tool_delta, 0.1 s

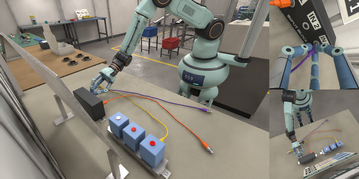R -223 378 571, -60 43 -67, -79 -45 42, 10, tips 0 -14 146, 8 5 144, -12 10 146. Base. Camera 432, -2 55 84, 100 4 0

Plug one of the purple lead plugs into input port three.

R500500500495509500490t500504498i499498500m504496498
